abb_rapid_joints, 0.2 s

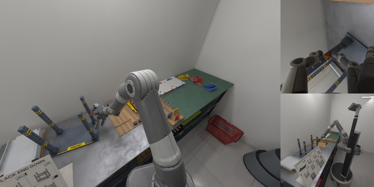R joints -13 35 15 115 -37 -34 -127, 634 405 150, 49 70 -52, -63 -12 -77, 25, tips 0 -25 175, 30 122 159, 0 23 178, -30 121 160. Torso joints 786. Base. Camera 23 139 806, 75 -17 -64, -22 -97 0
MoveAbsJ [-13.2,34.9,14.5,115.0,-37.0,-33.9,-126.8], vmax, fine, tool0;
g_MoveTo 25.3;
Set_thumb [0.0,-25.4,175.4];
Set_index [30.3,122.3,159.2];
Set_middle [0.0,23.2,177.7];
Set_ring [-30.3,120.8,160.5];
Set_torso [785.9];
Set_base [0.0,0.0,0.0];

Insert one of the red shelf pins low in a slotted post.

MoveAbsJ [-11.4,34.4,14.8,115.2,-39.7,-34.1,-125.1], vmax, fine, tool0;
g_MoveTo 25.7;
Set_thumb [0.0,-25.1,175.3];
Set_index [30.3,124.4,156.9];
Set_ring [-30.3,123.8,157.5];
Set_base [0.2,0.0,0.0];
